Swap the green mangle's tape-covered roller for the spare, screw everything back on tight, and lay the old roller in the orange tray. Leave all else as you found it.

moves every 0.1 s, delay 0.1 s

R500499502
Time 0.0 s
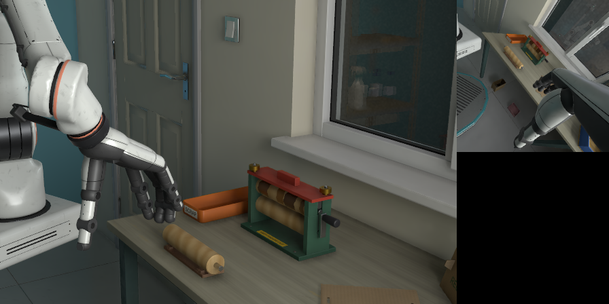C516 R454609527500600500559500581136t521485675i530648677m506649678r482650673l460647646e396510584

hold
Ri501500500m501500500r500485502l500497502
Ri503500500m502500500r501441491l502469509
Rm503500500r502417458l509424494
Ri502501500r503433425l510416454
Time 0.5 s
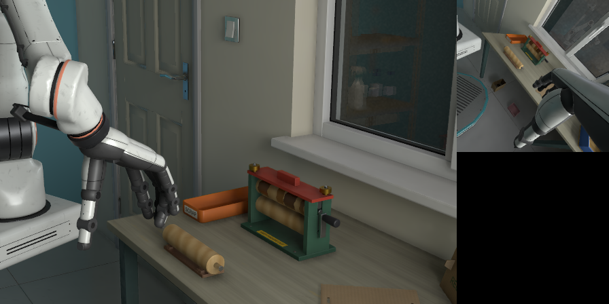C516 R454609527500600500559500581136t521485675i532648677m507649678r483604669l462623654e396510584

Rr501473439l505452435
Rr501495473l502488451
Rr501500497l500500484
Rr501500497l501500497
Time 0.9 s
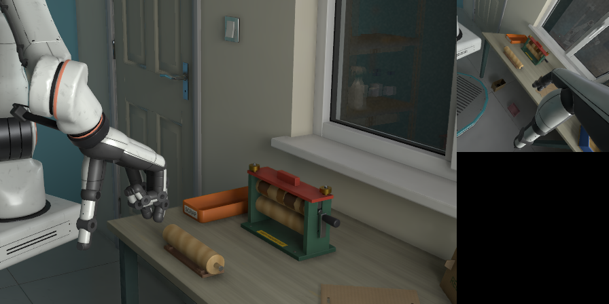C516 R454609527500600500559500580136t521484675i533648677m509649678r485557599l469555589e396510584

Rr500501495l501500497 B499495500
Rl501500497 B498483500
Rr500500497l500500498 B497470500
Rr500500499l500501499 B497466500
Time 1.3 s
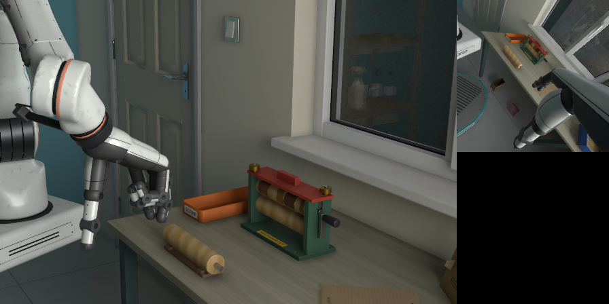C516 R457609524500600500559500581136t521484675i533648677m509649678r486557595l470555586e398510582

Rl500501499 B497473500
hold
R497498503
hold
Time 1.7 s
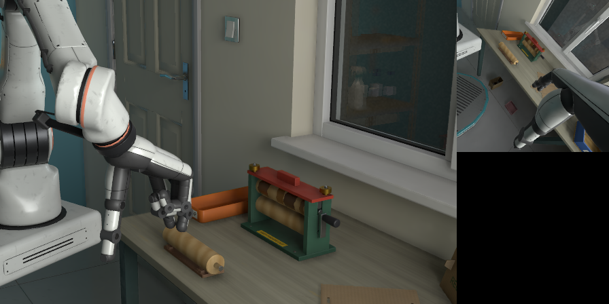C516 R464609517499600500559500581136t521484675i533648677m509649678r486557594l470555585e406510574

hold
hold
hold
hold
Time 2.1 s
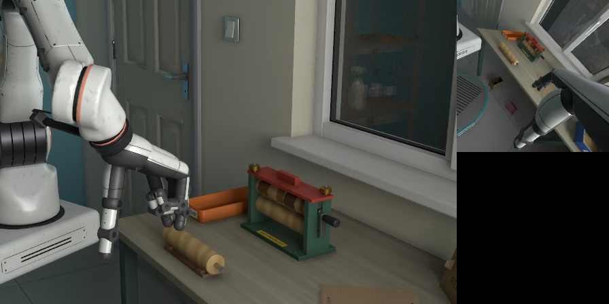C516 R464609517500600500559500581136t521484675i533648677m509649678r486557594l470556585e406510575

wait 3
Re499504501
Re499507502
Re499508502
R500498501e499508502
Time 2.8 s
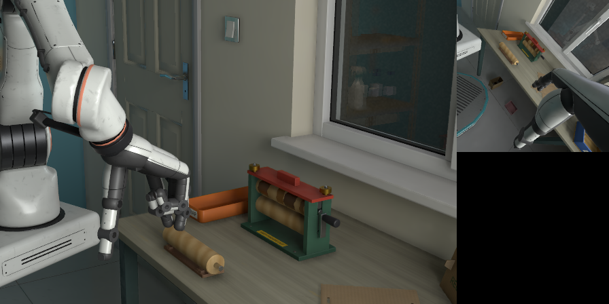C516 R464609518500600500559500581136t521484675i533648677m509649678r486557594l470556585e405512575

Re499510503
Re499512503
Re498514503
Re498515503
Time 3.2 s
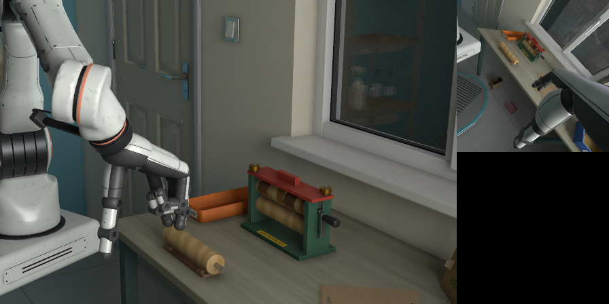C516 R464609517500600500559500581136t521484675i533648677m509649678r486557594l470556585e405516576

Re498517503
Re498518503
Re499519503
Re499519502
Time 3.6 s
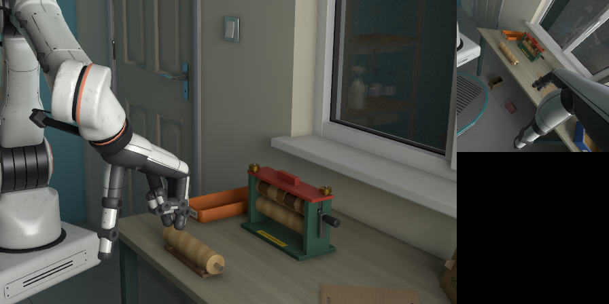C516 R464609517500600500559500581136t521484675i533648677m509649678r486557594l470556585e404525579

R500499501e499520502
Re499520502
Re499519502
Re500520501
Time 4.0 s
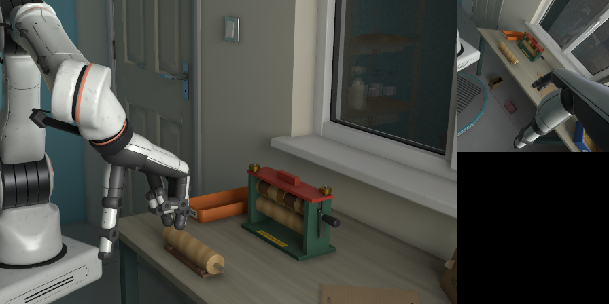C516 R464609517500600500559500581136t521484675i533648677m509649678r486557594l470556585e403532579

Re500520501
Re500520500
Re500520500
Re500520500
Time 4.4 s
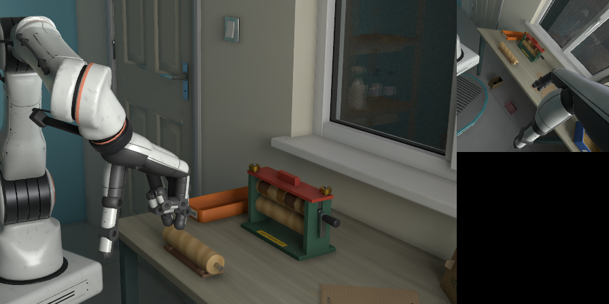C516 R464609517500600500559500581136t521484675i533648677m509649678r486557594l470556585e403543580

Re501520499
Re501520499
Re501520498
Re501521498
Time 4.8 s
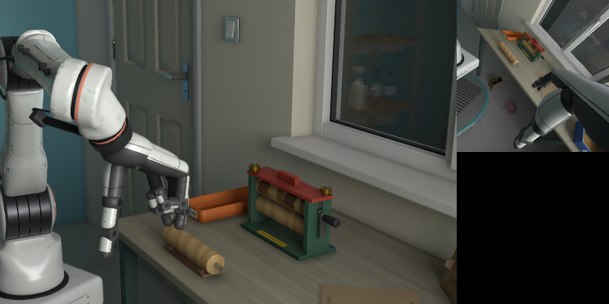C516 R464609517500600500559500580136t521484675i533648677m509649678r486557594l470556585e403549580

Re501521498
R500501501e501519498
Re501515498
Re501512498
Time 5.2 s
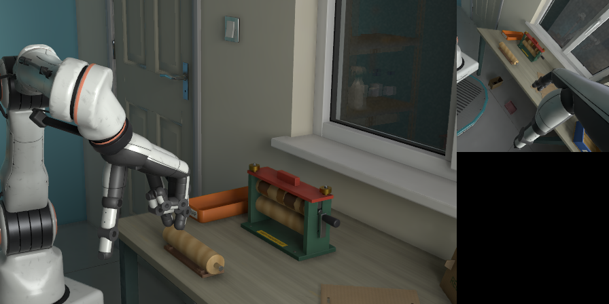C516 R464609517500600500559500580136t521484675i533648677m509649678r486557594l470556585e403558579

Re501509498
R500500502e501507499
Re501505499
hold
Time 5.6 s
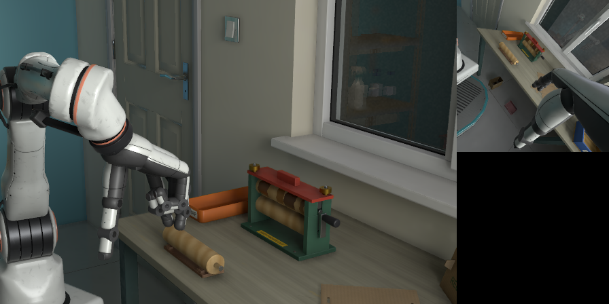C516 R464609517500600500559500580136t521484675i533648677m509649678r486557594l470556585e404563579

hold
hold
R505501508500502500500t500504501i501496501m500496500
R510502517500504500500t500509502i501490501m500491500
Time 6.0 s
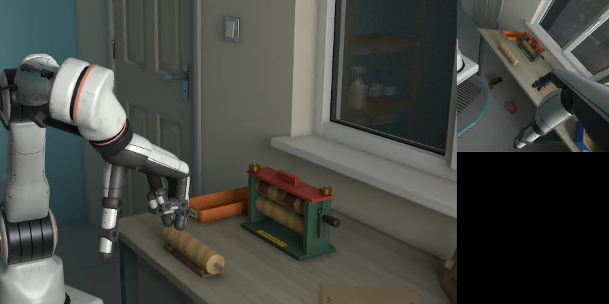C516 R464609518500600500560500580136t521484675i533647677m509649678r486557594l470556585e404563579

R517503528500507500500t500512501i500490500m500488500
R522504536500509500500t500513500i500493499m500488500
R527504542499511499500t500510500i500492499m500488500
R529504545499512499500t500511500i500490500m500488500
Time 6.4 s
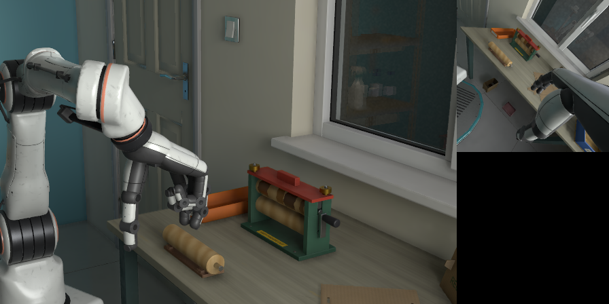C516 R473611530498600500569501573113t522500677i534634678m509634678r486557594l470556585e402560587

R529504547500512499500t500512500i500489500m500488500
R530505547500512498500t500510500i500489500m500488500
R530505546500512498500t500510500i500489500m500488500
R530505547500513498500t500509500i500489500m500488500
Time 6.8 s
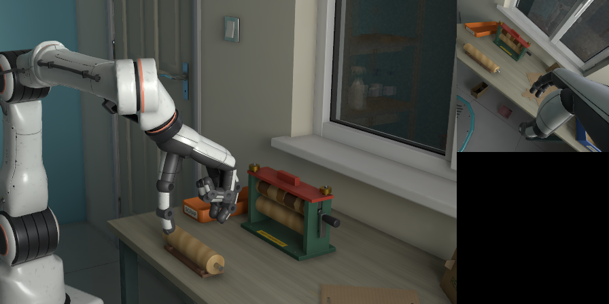C516 R486614550498600500581502559084t522513677i534619678m509618678r486557594l470556585e396558600

R529505546500513498500t500509500i500488500m500488500
R529504546500512497500t500509500i500488500m500488500
R529505546499512497500t500509500i500489500m500495500
R530505546499512498500t500510500i500494500m500495500
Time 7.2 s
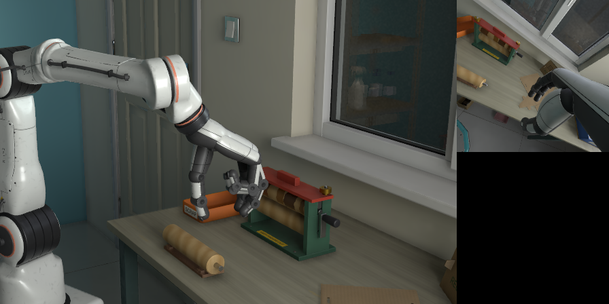C516 R500616569498600500591502542057t522525677i534604678m509602678r486557594l470556585e389557608

R530505546500512498500t500503499i500497499m500496499r500500499
R530505547501512498500t501514497i499491498m500490498r500500496l501500497
R529505546500512498500t500502500i500499500m501500500r501500500l501500500
R530505546500512498500t500509499i500497500m500497500r500500499l500500499
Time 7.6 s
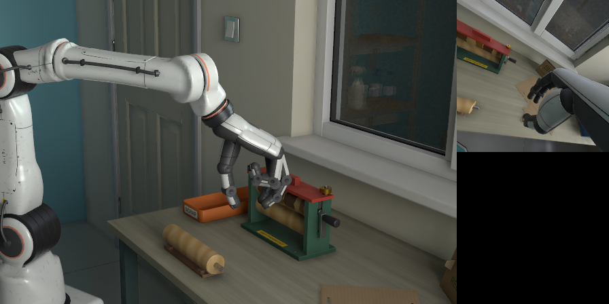C516 R513619589498600500597502525036t522537675i533595677m509595677r486557592l470556583e386557609

R530505545500512498500t499496501i501505501m500504501r500500502l500500502
R530505545500512498500l500500501
R530506546500512498500
R530506547500512498500
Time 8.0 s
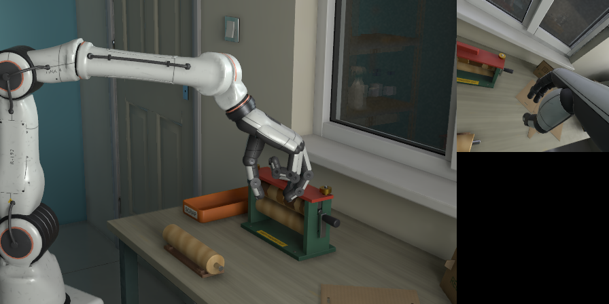C516 R527621609498600500600502506043t521535676i534599678m509598678r486557594l470555585e391557607

R529506545500512498500
R529505545500512498500
R530505546500512499500
R530506544500512499500
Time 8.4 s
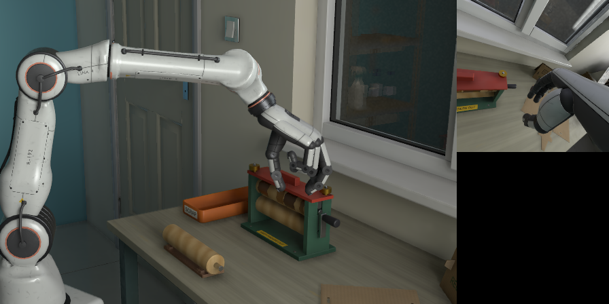C516 R541624629499600500599501487044t521534676i534599678m509599678r486557594l470555585e404558610

R530506545500512499500
R528506544500511499500
R526505541500510499500
R523504535500509499500
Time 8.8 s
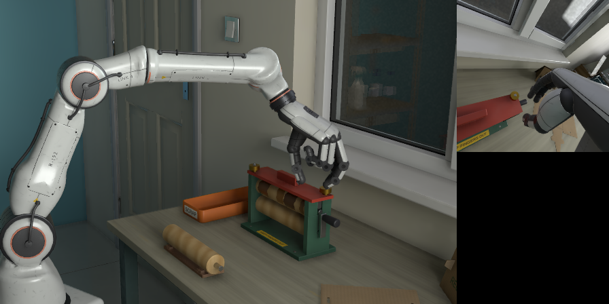C516 R554627648499600499595501469044t521534676i534599678m509599678r486557594l470555585e422564618

R516503525501507499500
R510502517501504499500
R505500507500502499500
hold
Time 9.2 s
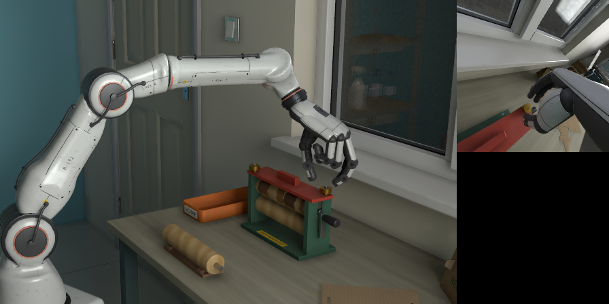C516 R561628658500600500592500460044t521534676i534599678m509599678r486557594l470555585e434571626

hold
hold
hold
hold
R498497499
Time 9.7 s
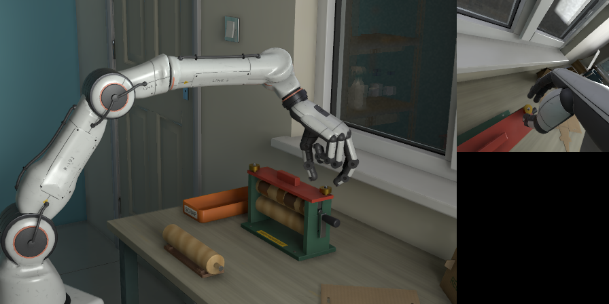C516 R562628658500600500592500460044t521534676i534599678m509599678r486557594l470555585e434572627

hold
hold
hold
R498505498t500502500i500497500m500498500
R498511497t500505500i500495500m500495500
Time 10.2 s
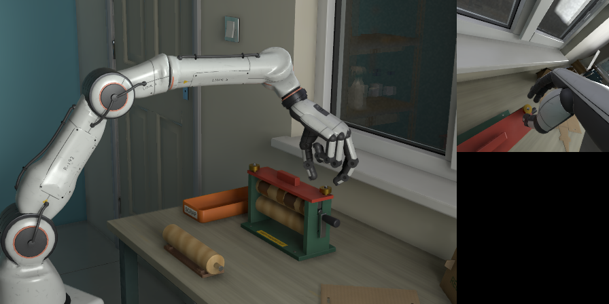C516 R561628658500600500592500460044t521534676i534599678m509599678r486557594l470555585e434572627

R498513497501500500500i500495500
R499510498t500504500i500495500m500495500
R499507498t500503500i500495500m500495500
R499504498t500503500i500495500m500495500
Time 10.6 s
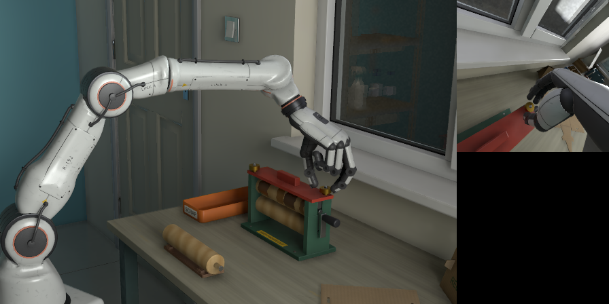C516 R561633657500600501592500460033t521539676i534594678m509593678r486557594l470555585e433571626

Rt500503500i500494500m500495500
Rt500503500i500494500m500495500
Rt500503500i500494500m500501500
Rt500504500i500499499
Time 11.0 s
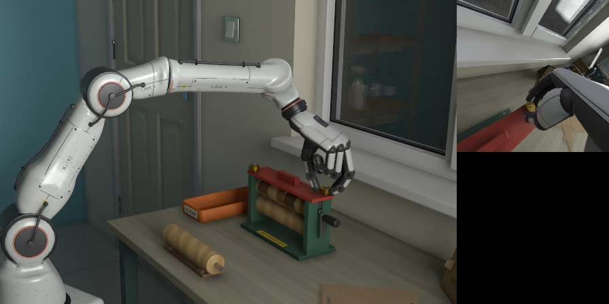C516 R561634657500600500592500460024t522543676i534587678m509588678r486557594l470555585e433571626

Rt500505499i499496499m500495499
Rt501515496i498491497m500490497r500500496l501501497
Ri498490497l501501496
R498499500500497500500t501517495i498489497m499490496r500500496
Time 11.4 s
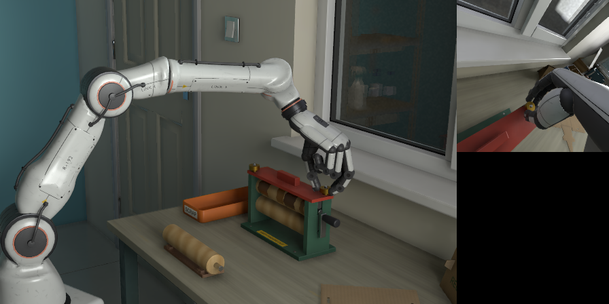C516 R561634657500600500592500460020t522545676i534585678m509587678r486557592l470556583e433571626

R498499500500484500500t502520493i498488496m499489495r500500496l501501496
R498499500500470500500t502523492i497486495m499487494r500500496
R498499499501466500500t503526491i497485495m499486494r500501496l500501497
R499498499501468499500t503529489i497484494m499484493r500501496l500501497
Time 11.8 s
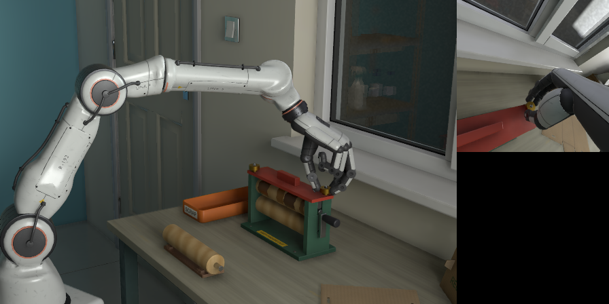C516 R561634657499600499600501495019t521546676i534584678m508587678r486557586l470557578e430568621

R499498499501470499500t504531489i497483494r499501496l500501497
R499498499502471500500m500484493r499501496l500501497
R499498499502472500500l500501497
R499498499501482499500t504531488r500502498
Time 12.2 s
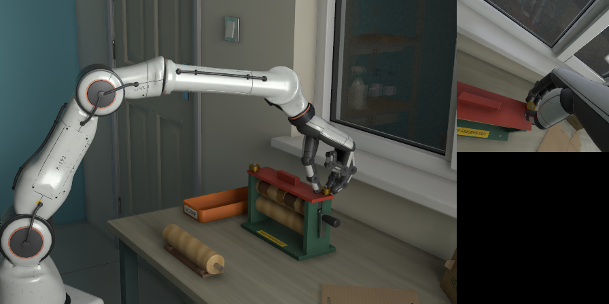C516 R561634657499600500594501534018t521546676i534584678m509587678r486558582l469559574e431568618

R499498499501493499500
Rr500502499l500500499
hold
R500498500t503525491i497487495m499487494
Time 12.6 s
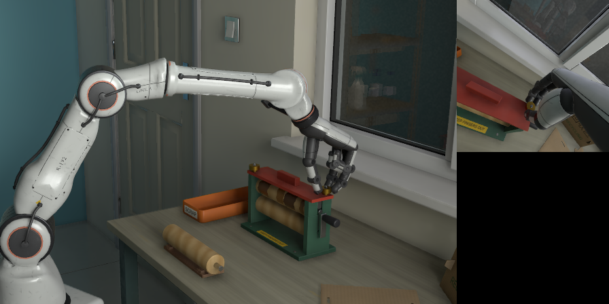C516 R561634657500600500590500544018t521546676i534584678m509587678r486560580l469559572e432569616

R506498500t501510497i499495498m500495498
R514498501500501501500t501500500i500501500m500501500r500499500l500500501
R520498498t500501500i500503501m500503501
R521500497t499505499i500505501m500505501
